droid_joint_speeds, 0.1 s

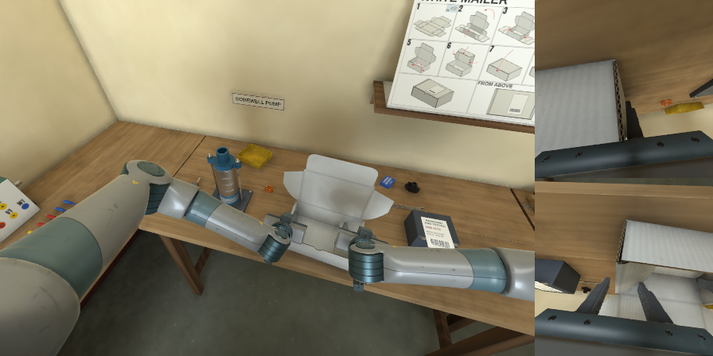R joints 58 40 -101 121 2 -91 107, 593 -211 67, 75 -18 -64, 23 97 0, 64. L joints 67 17 -117 100 -2 -70 109, 656 -6 28, 81 -19 -56, 23 97 0, 9. Torso joints 781. Base. Camera 132 12 729, 70 10 -71, 15 -99 0

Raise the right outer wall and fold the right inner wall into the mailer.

[-0.13, -0.02, -0.05, -0.20, -0.30, 0.10, 0.10, 0.50, 0.00, 0.00, 0.00, 0.00, 0.00, 0.00, 0.00, 0.95, 0.000, 0.000, 0.000, 0.00]
